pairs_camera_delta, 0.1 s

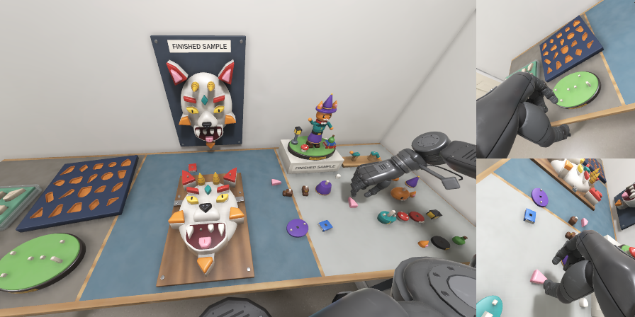R 422 122 582, -2 74 68, -100 -4 2, 16, tips 15 25 124, 15 69 125, 6 43 75, -10 40 66, -21 39 59. L -489 222 227, -1 74 68, 35 64 -69, 24, tips 15 -20 124, 15 -74 125, 6 -44 74, -10 -40 66, -21 -39 59. Base. Camera 549, 1 -74 -68

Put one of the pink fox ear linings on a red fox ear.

R: position x=+3 y=+6 z=+6 rotation rx=+0.0 ry=+0.2 rz=-0.2 grip=+1 thumb thumb_x=+0 thumb_y=+0 thumb_z=+0 index index_x=+0 index_y=+0 index_z=+0 middle middle_x=-1 middle_y=+0 middle_z=+0 ring ring_x=+0 ring_y=+0 ring_z=+0 little little_x=+1 little_y=+0 little_z=+0 | L: position x=+0 y=+0 z=+0 rotation rx=+0.0 ry=+0.0 rz=+0.0 thumb thumb_x=+0 thumb_y=+0 thumb_z=+0 index index_x=+0 index_y=+0 index_z=+0 middle middle_x=+0 middle_y=+0 middle_z=+1 ring ring_x=+0 ring_y=+0 ring_z=-1 little little_x=+1 little_y=+0 little_z=+0 | base forward=+0 left=+0 turn_left=+0.0
